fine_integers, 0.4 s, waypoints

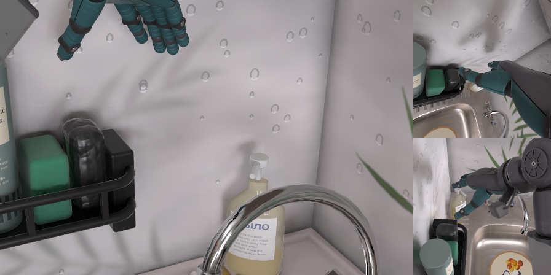R 703 -256 363, 0 0 -100, 100 0 0, 63, tips 78 54 104, 25 131 103, 4 133 112, -15 124 109, -33 108 94. Camera 121 -541 594, 86 28 -43, 32 -95 2
70253,-25575,36290,22211,22204,12,6259,7807,5417,10401,2514,13068,10274,385,13285,11202,-1485,12410,10917,-3277,10831,9394

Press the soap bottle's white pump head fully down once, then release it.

70246,-25586,36285,22214,22212,6,2042,5948,9701,7926,2231,12189,10803,405,13562,10827,-1730,13739,9701,-3929,11775,8442
